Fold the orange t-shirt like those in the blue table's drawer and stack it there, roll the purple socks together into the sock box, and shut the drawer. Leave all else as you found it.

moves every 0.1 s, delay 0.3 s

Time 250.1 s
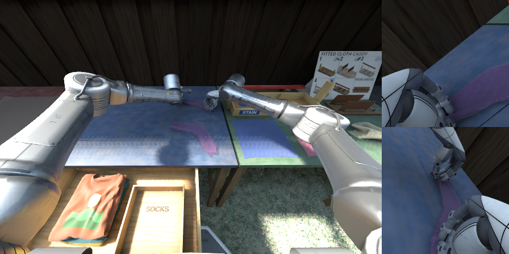C545 R531621411499600501433498574000t519548630i524563633m506564633r489564632e603571322 L485621431501599510494510401006t517458633i524437635m507436635r489438632e425550335 E500545

R499499500t502521489i498485494m500495498 L499500500t501481491i498512496m499506498
Rt502524487i497483493m500494497r500498500 Lt502475488i498515494m499507497
Rt502523488m499494498 Lt502475488r500501500
Rt502522488i497483494 Lt502477489
Rt503526485i498480492m499493497r500499500 Lt503470484i497519492m500508497r500502500
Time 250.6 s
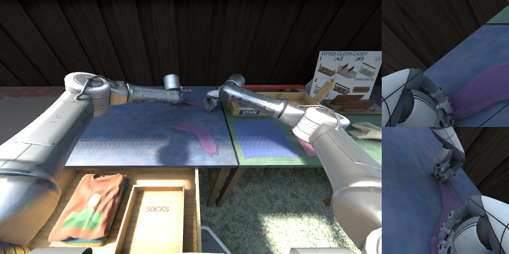C545 R531621411499600502433498574000t519549630i525563634m507562633r489563632e603571322 L485621431501599510494510401000t518454632i524439634m507439634r489440632e425550335 E500545

R499499500t503528484i498479491m500493497r500498500 Lt504468482i497521491m500509496
Rt503529484i497479491m500493497 L499500500t504468482
Rt503528484 Lt504468482i500523490m500508496
Rt503527484m500492496r500499500 Lt504468482r499501500
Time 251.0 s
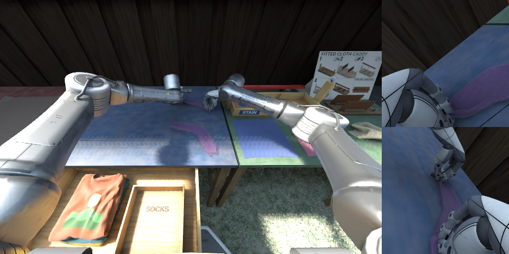C545 R531621411499600502433498574000t519550631i524563634m506560633r489561632e603571322 L485621431501599510494510401000t518454632i523439634m506441633r489442632e426550335 E500545

Rt503527484i495479491m500491497r500499500 Lt504468481m500509496
Rt503527484 Lt504468481
Rt503527484r500499500 Lt504468481r500501500
Rt503528484m500490496r500498500 Lt504468482
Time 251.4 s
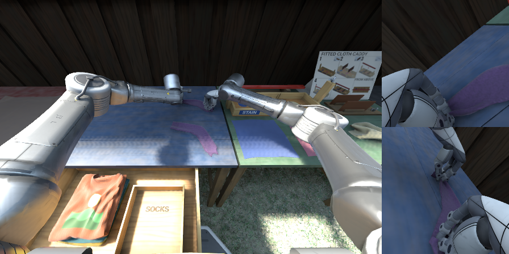C545 R531621412499600502433498574000t519553630i526562635m506561633r489559632e603571323 L485621432501599510494510401000t518453632i519438635m506442633r489443632e426550335 E500545

Rt503528484 Lt504468482i502524489m499509496
Rt503528483 Lt504468481
R499495498t503528483i491480491m500489495 L499496499t504467482
R499489498t503528483r500499500 L500490498t504468482
R500484498t503528483 L500484498t504468482m500509496r500501500
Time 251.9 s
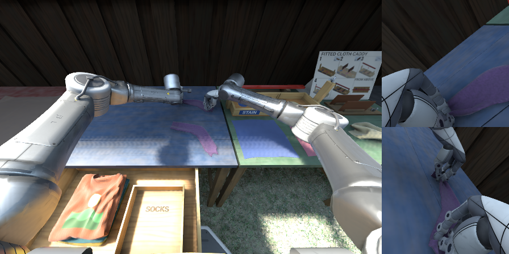C545 R531621412499600502433498574000t519554630i530560635m506561634r489557632e603571323 L485621432501599510494510401000t518453632i519438635m507442633r488444632e426550335 E500545

R500482497t503528483 L500481498t504468482
R497483491500502500500t503528483i492479490e503492500 L501482496500503500500t504468482e500489501
R494484485500506500500t503528483e506493498 L501484493500506500500t504468481e497488499
R492485481500508500500t503528483 L500486492500508500500t504468481m500510495
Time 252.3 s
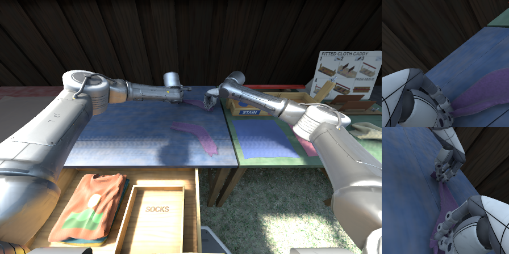C545 R531618411499600501433498574000t519554630i529560635m506561635r489556632e603569322 L485619431501599510494510401000t518451632i523438635m506442634r488444632e425548334 E500545

R492486480500509500500t503528483i497474488 L499486491500508500500t504468481i497525488
R492486479499508500500t503527483m500488494 L499485492500509500500t504468481
R493486479499508500500t503527483 L499485492500509500500t504468481
R493486480500509500500t503527483 L500486491500509500500t504468481i495524489
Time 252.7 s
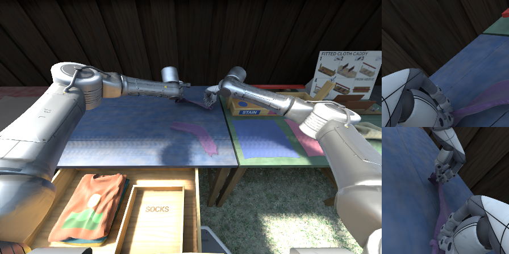C545 R529611406499600502438498579000t520555630i523563636m506561635r489556632e606566321 L485612430502599510487510401000t518451632i523438636m506442634r488445632e422543334 E500545

R492487480500509500500t503527483i498473487 L500486491500509500500t504468481r500501500
R492486480500508500500t503527483 L500486492499509500500t504468481
R493486480499508500500t503527483 L500486492499508500500t504468481
R495490486499506500500t503527483 L500489494500506500500t504467481
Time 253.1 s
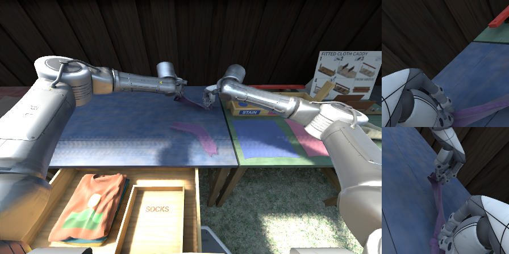C545 R527606399499600502447498585000t520555630i523564637m507561635r489556632e609566320 L485607427502599510476511404000t518451632i526440635m506442634r488445631e418539332 E500545

R497495493t503527483 Lt504467481
Rt503527483 Lt504467481
Rt503527483 L500500499t504467481m499511495
Rt503527483 Lt504467481
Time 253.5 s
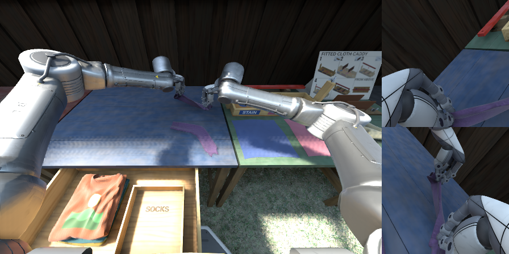C545 R524601391499600502459498591000t520555630i525563636m507561635r489556632e610565320 L486601424503599510464510407000t518451632i526440635m506442634r488446631e415535331 E500545

Rt503527483 Lt504467481
Rt503527483 Lt504467481
Rt503527483 Lt504467481
Rt503527483 Lt504467481
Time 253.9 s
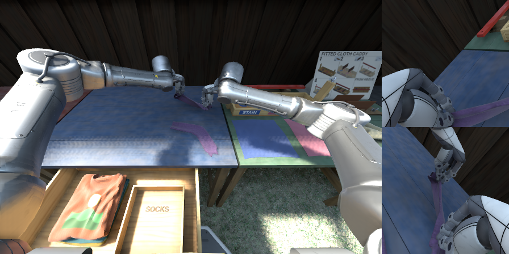C545 R523601391499600501459498591000t520555630i525563636m507561635r489556632e609565320 L486601424503599510463510408000t518451632i526440636m505442634r488446631e415535331 E500545

Rt503527483 Lt504467481
Rt503527483 Lt504467481
Rt503527483 Lt504467480i495524488
Rt503527483 Lt504467480
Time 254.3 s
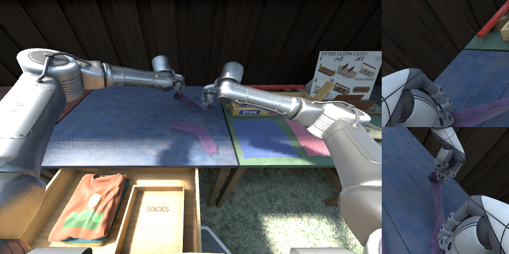C545 R523601391499600501459498591000t520555630i525563636m507561635r489556632e609565320 L486601424503599510463510408000t518451632i526440636m505442634r488446631e415535331 E500545

Rt503527483 Lt504467480r500501500
Rt503527483 Lt504467480i495525488
Rt503527483 Lt504467480
Rt503527483 Lt504467480
Rt503527483 Lt504467480
Rt503527483 Lt504467481
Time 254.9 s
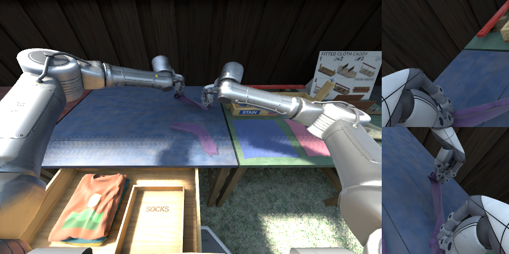C545 R523601391499600501459498591000t520555630i525563636m507561635r489556632e609565320 L486601424503599510463510408000t518451632i526440636m505442634r488447632e415535331 E500545

Rt503527483 Lt504467481
Rt503527483 Lt504467480
Rt503527483 Lt504467480
Rt503527483 Lt504467480
Rt503527483 Lt504467480
Rt503527483 Lt504467480
Rt503527483 Lt504467480
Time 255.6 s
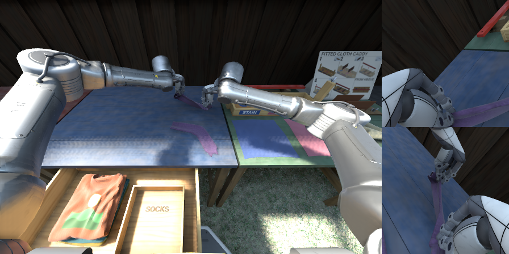C545 R523601391499600501459498591000t520555630i525563636m507561635r489556632e609565320 L486601424503599510463510408000t518451632i526440636m505442634r488447631e415535331 E500545

Rt503527483 Lt504467480
Rt503527483 Lt504467480
Rt503527483 Lt504467480
Rt503527483 Lt504467480
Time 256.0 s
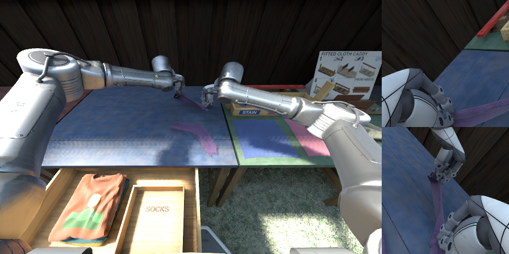C545 R523601391499600501459498591000t520555630i525563636m507561635r489556632e609565320 L486601424503599510463510408000t518451632i526440636m505442634r488447631e415535331 E500545

Rt503527483 Lt504467480
Rt503527483 Lt504467480
Rt503527483 Lt504467480
Rt503527483 Lt504467480
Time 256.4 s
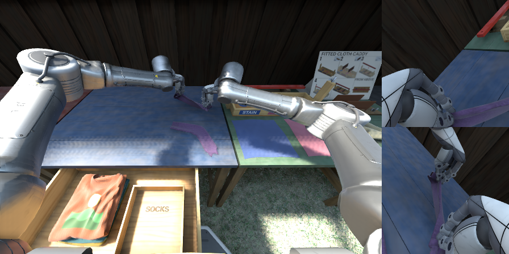C545 R523601391499600501459498591000t520555630i525563636m507561635r489556632e609565320 L486601424503599510463510408000t518451632i526440636m505442634r488447631e415535331 E500545

Rt503527483 Lt504467480
Rt503527483 Lt504467480
Rt503526484r500499500 Lt504467480
Rt503526484 Lt504467480
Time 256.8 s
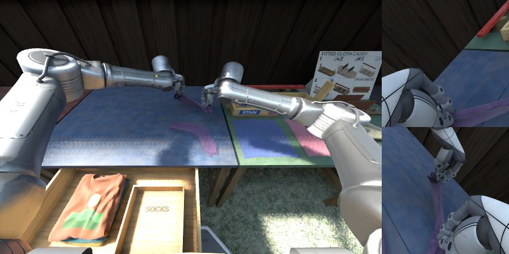C545 R523601391499600501459498591000t520556630i525563636m507562635r489556632e609565320 L486601424503599510463510408000t518451632i526440636m505442634r488447631e415535331 E500545

Rt503526484 Lt504467480
Rt503526484 Lt504467480
Rt503526484 Lt504467480
Rt503526484 Lt504467480
Rt503526484 Lt504467480
Rt503526484 Lt504467480
Rt503526483m498486493 Lt504467480 B496499500
Rt503526483 Lt504467480 B486498500
Rt503526483 Lt504467480 B471497500
Rt503526484 Lt504467480 B457496500
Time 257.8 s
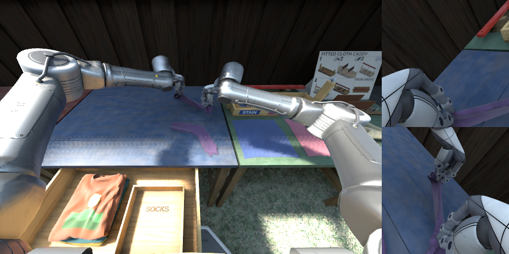C545 R523601391499600501459498591000t520557630i525564636m507562636r489555632e609565320 L486601424503599510463510408000t518451632i526440636m505442634r488447631e415535331 E500545

Rt503525484 Lt504467480 B446494500
R500497497501500500500t502524484m500498499 Lt504467480 B441493500
Rt502524485i495472487 Lt504467480 B440493500
Rt502524485 Lt504467480 B445494500
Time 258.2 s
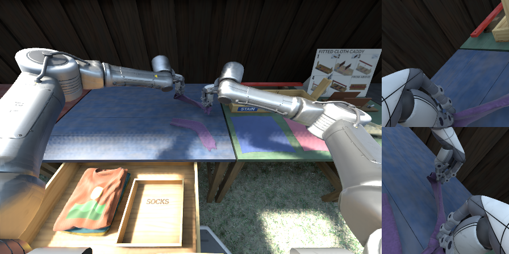C546 R523601390499600501459499591000t520558629i525564637m505551630r489555632e610565318 L486601423503600509463510408000t518451632i526440636m505442634r488447631e414534329 E500545

Rt502523485 Lt504467480 B454495500
Rt502523485 Lt504467480 B466496500
Rt502523485 Lt504467480 B481498500
Rt502523485 Lt504467480
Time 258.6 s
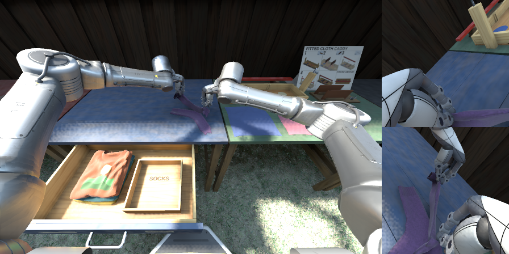C545 R523600391499600502459498591000t520559629i526564637m505549629r489555632e609565321 L486600424503599510463510408000t518451632i526440636m505442634r488447631e414535332 E500545

Rt502523485 Lt504467480
Rt502523485 Lt504467480
Rt502523485 Lt504467480
Rt505522485i494473488 Lt504467480
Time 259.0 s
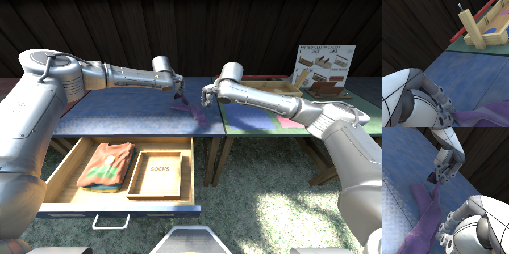C545 R523600392499600502459498591000t521560629i526564636m505549629r489555632e609565322 L486601425503599510463510408000t518451632i526440636m505442634r488447631e415535333 E500545

Rt503515490i495478491m501502502 Lt504467480
Rt502507495i496483494m501504503 Lt504467480
Rt500499498i497488496m501506503 Lt504467480
Rt499492502i499493499m500507504 Lt504467480
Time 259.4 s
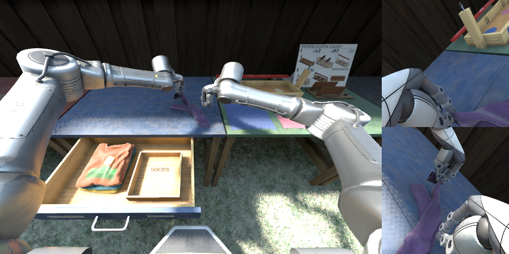C545 R523601391499600502459498591000t521560629i526564636m505549629r489555632e610565320 L486601424503599510463510408000t518451632i526440636m505442634r488447631e414534331 E500545

Rt498489503i500497500m500507504 Lt504467480
Rt498491502 Lt504467480
Rm500503501 Lt504467480
Rt500501500i499497499 Lt504467480
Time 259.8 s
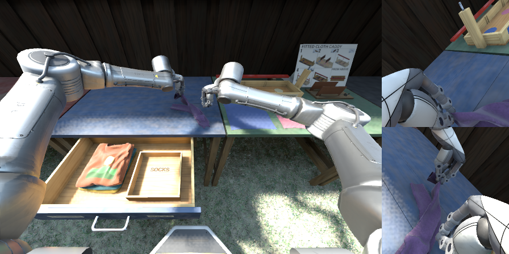C545 R523601391499600502459498591000t520555629i526562636m506553632r489555632e609565320 L486601424503599509463510408000t518451632i526440636m505442634r488447631e415535331 E500545

Rt498492502i500498500 Lt504467480
Rt499493502i500496500m500497500 Lt504467480
Rt499495502i500497500 Lt504467480
Rt500498501 Lt504467480
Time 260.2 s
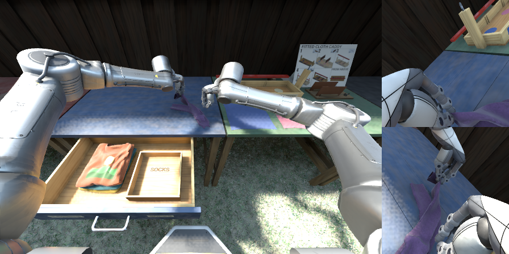C545 R523601391499600502459498591000t518546631i526560636m506558635r489555632e609565320 L486601424503599510463510408000t518451632i526440636m505442634r488447631e415535331 E500545

Rt500500501i499498499 Lt504467480
Rt500501501 Lt504467480
Lt504467480
Rt501504500i500502500 Lt504467480
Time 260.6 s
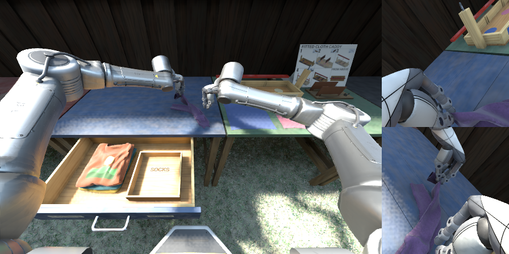C545 R523601391499600502459498591000t517541633i525555636m506555635r489555632e609565320 L486601424503599510463510408000t518451632i526440636m505442634r488447631e415535331 E500545

Rt501505500 Lt504467480
Rt501505500 Lt504467480
Rt500505499i500500499m500499500 Lt504467480
Rt501505498 Lt504467480
Lt504467480
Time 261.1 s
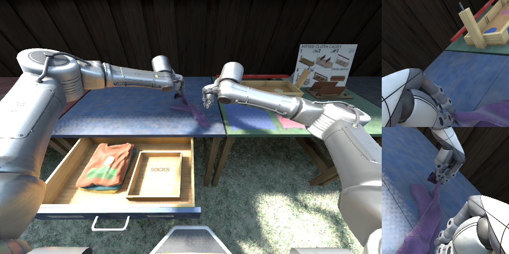C545 R523601391499600502459498591000t517541635i524552635m506555635r489555632e609565320 L486601424503599510463510408000t518451632i526440636m505442634r488447631e415535331 E500545

R495507498m500499500 Lt504467480
R489517496t501505499 Lt504467480
R485525495t501505498i500501500 Lt504467480
R484526495 Lt504467480
R488521496 Lt504467480
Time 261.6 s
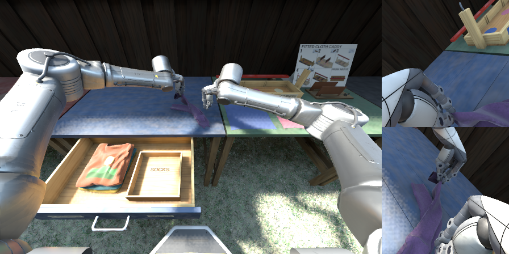C545 R522603391499600502459498591000t517542635i524552635m506554635r489555632e609566320 L486601424503599510463510408000t518451632i526440636m505442634r488447631e414535331 E500545

R494515497 Lt504467480
R498511498t501504499i501501500 Lt504467480
R499509498 Lt504467480
R500509498 Lt504467480
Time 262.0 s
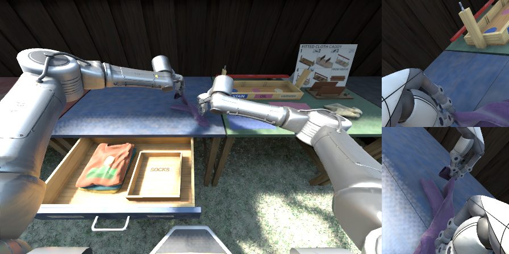C545 R517612389499600502459498591000t517542634i524552635m506554635r489555632e605573321 L486601424503599510463510408000t518451632i526440636m505442634r488447631e415535331 E500545

R500510498i500502500 Lt504467480
R501507496 L499503497t504467480
R502502494t503514495i498493497m500497498r500496500 L498509496t504467480
R503499492t506528487i496484493m500493496 L498513495t504467480
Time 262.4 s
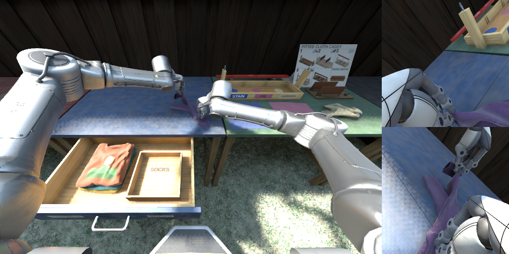C545 R516616389499600502459498591000t517542634i525552635m506554635r489555632e605576320 L486601424503599510463510408000t518451632i526440636m505442634r488447631e415535331 E500545

R503499491t509540478i494478488m499489494 L498513494t504467480
R503499491i494478488 L498513494t504467480
R503499491t508537479 L497513494t504467480
R504499492t504534480m501497498 L497512494t504467480
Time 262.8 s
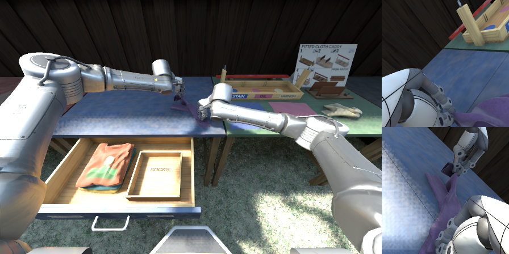C545 R517618387499600502459498591000t517544634i524551635m506551633r489552632e606577319 L485605423503599509463510408000t518451632i526440636m505442634r488447631e414537331 E500545

R504499492t504533481m501498499 L497509495500500499500t504467480
R504499492t504533481 L497508495t504467480
R503499491t504532481 L496509495t504467480
R503499491t505524487i495482491m501500500r500505500 L496508495t504467480
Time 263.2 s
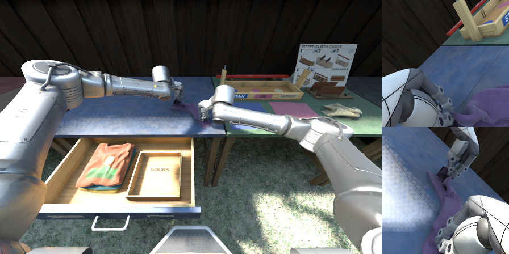C545 R519618384499600502459498591000t519550632i526555636m505545630r489549631e608578318 L484610421503599510463510408000t518451632i526440636m505442634r488447631e412540331 E500545

R503499491t503516492i496487494m501503501e504498498 L496507494t504467480
R504500492t502510494i498490495m501504502e504498498 L496508494t504467480
R504499492t501505496i500491496m500504502e504498498 L496508495t504467480
R503493493t500498499i499496499m500505503 L497506496t504467480
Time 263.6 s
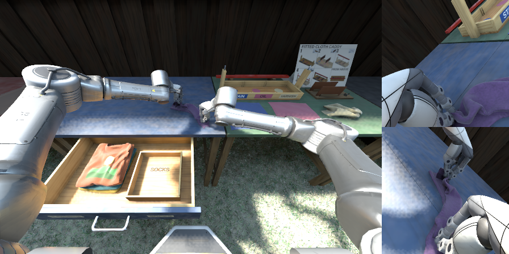C545 R520618381499600502459498591000t519550632i525556636m505546631r489551631e610578316 L483614420504599510463510408000t518451632i526440636m505442634r488447631e409543330 E500545

R502484496t499494500i499499500m500506503 L498503497t504467480
R501479497t499495501i500499500 Lt504467480
R502478498 L499501498t504467480
R501483498m500506503 Lt504467480
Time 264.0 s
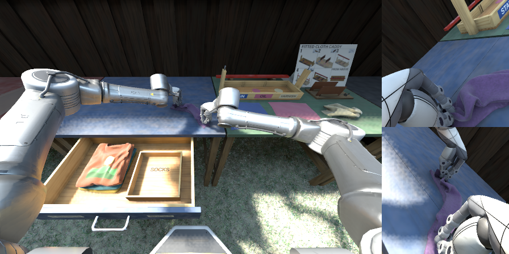C545 R522616378499600502459498591000t518548631i526557636m506548632r489555631e613577315 L481617418504599510463510408000t518451632i526440636m505442634r488447631e407545330 E500545

Lt504467480
Ri499498500 Lt504467480
Rt500500499i499498499m500501500 Lt504467480
Rt503516493i497489495m500495498 Lt504467480
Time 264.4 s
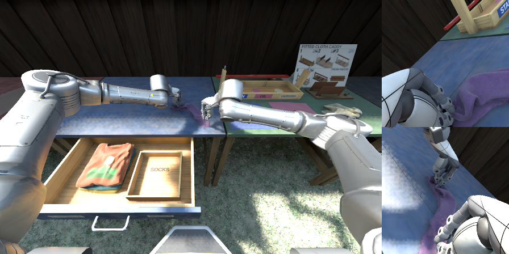C545 R522609377499600502459498591000t518545632i526557636m506552634r489555631e614572316 L481618418504599510463510408000t518451632i526440636m505442634r488447631e407546330 E500545

R497502504t506530484i495482490m500491495 L500498499t504467480
R494505511t506529485m500491495 L500497499t504467480
R491508516t504518491i497487494m500495497 L500497499t504467480
R490509517t502508496i498490497m499500500 L500497499t504467480
R490509517t500499499i499495499m500502501 L500497499t504467480
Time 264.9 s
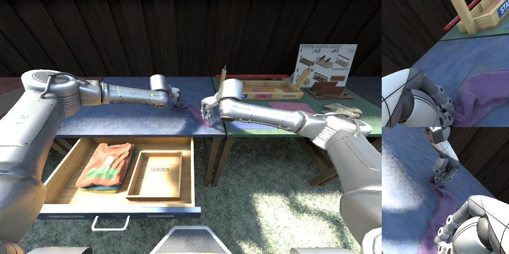C545 R522610378499600502459498591000t519548630i526555635m506551634r489555631e613572316 L481618418504599510463510408000t518451632i526440636m505442634r488447631e407546330 E500545

R492509516t498492502i498501501m500504502 L500496499t504467480
R494509511 L500496499t504467480
R497509505 L501496499t504467480e505497502
R499508500 L501496499t504467480e505497502
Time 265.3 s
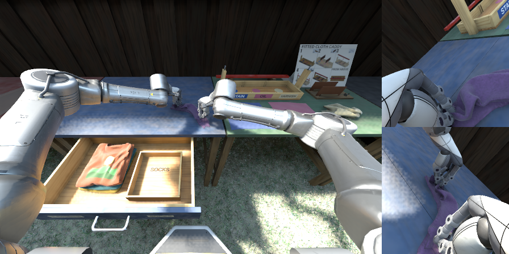C545 R518614385499600501459499591000t519550630i527556636m506550633r489555631e608574319 L481617418504599509463510408000t518451632i526440636m505442634r488447631e407545329 E500545

R499508498t501508497i498494497m500498499 L501496499t504467480e503499501
R500506496t499494502i499499500m500501501r500498500 Lt504467480e503500501
R502502494t498492502i500498499m500498501r500496500 Lt504467480
R504499492t499493503i500498500m500497501 L499499498t504467480
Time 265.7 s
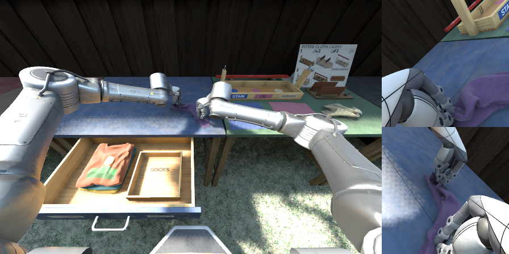C545 R517617389499600501459499591000t518544631i527556636m506553634r489555631e605577320 L481616418504599509463510408000t518451632i526440636m505442634r488447631e408544329 E500545

R504498491i499497499 L499499498t504467480
R504499491 Lt504467480
R503499491t500502501 L500500499t504467480
R503500492t500503500i500499500 L500500499t504467480
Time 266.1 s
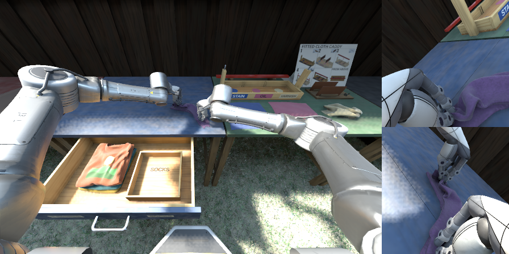C545 R517619387499600502459498591000t517538633i525551635m506552636r489552631e606578319 L481615418504599510463510408000t518451632i526440636m505442634r488447631e407543329 E500545

R504499492t501504500 L499500498t504467480
R504499491t501505500 L499500498t504467480
R504499491t501505500 Lt504467480
R503500491t501506500 Lt504467480
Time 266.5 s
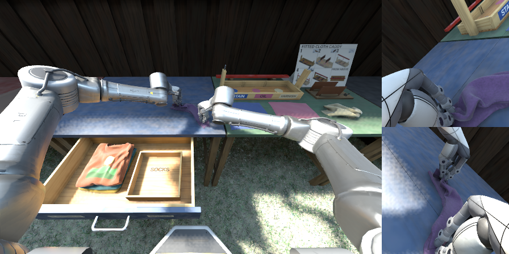C545 R519619383499600502459498591000t517539634i525552635m506550635r489551631e608578317 L481615418504599509463510408000t518451632i526440636m505442634r488447631e407543330 E500545

R503500492t501507500e504497498 Lt504467480
R503499491t501507500 L499500498t504467480
R503498491t501509499i499498499 Lt504467480
R503493493t503522491i496489495m500494496 L499501498t504467480
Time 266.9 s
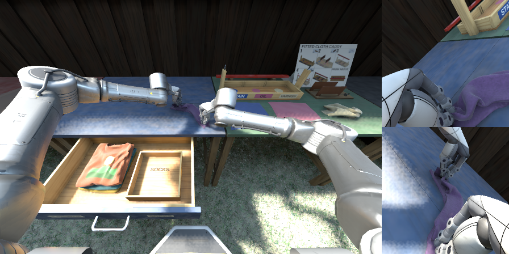C545 R520619380499600502459498591000t517541635i525552635m506551636r489551631e611579316 L481616418504599510463510408000t518451632i526440636m505442634r488447631e407544329 E500545

R503483495t505536482i494481491m499489494 L500502499t504467480
R503477496t506545474i493477488m499487492 L499503499t504467480
R503476496t506543475 L499503498t504467480
R502483496t500499500i500502501m501508502r500504500 Lt504467480
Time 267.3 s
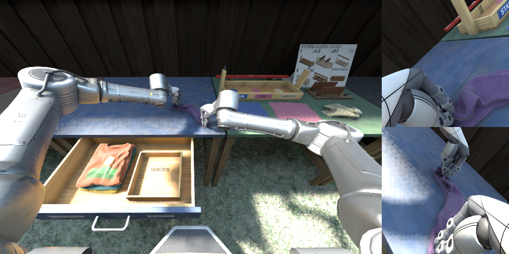C545 R522619377499600502459498591000t517544636i525552635m506552636r489551631e613578314 L481616417504599510463510408000t518451632i526440636m505442634r488447631e407544329 E500545

R501491498t499496500i499502500 Lt504467480
R500498499t499495500i500501500 L500500499t504467480
Lt504467480
Rt500502499m500504502 Lt504467480
